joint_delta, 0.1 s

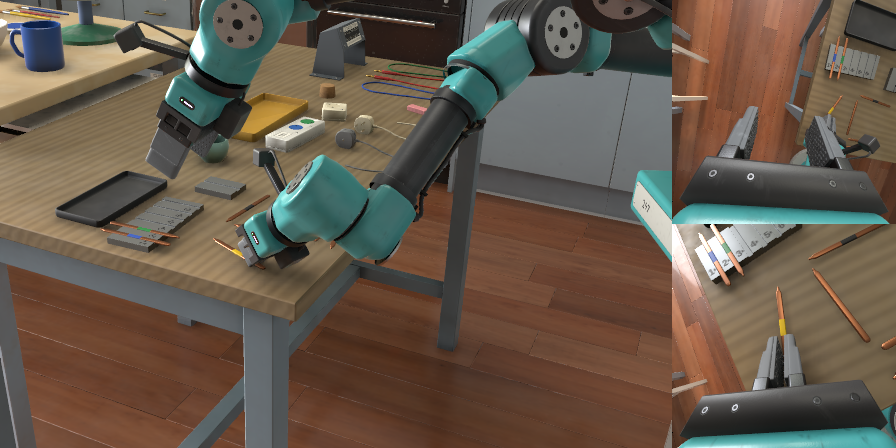R joints -29 82 59 -75 65 -59, 808 109 822, 50 -52 -69, -72 -70 0, 6. L joints -5 54 53 -13 49 166, 877 250 1024, 43 -17 -89, -35 -94 1, 60. Camera 711 1124 1370, -1 -90 -44, -100 0 4

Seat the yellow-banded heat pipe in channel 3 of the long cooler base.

R503486504496491482494
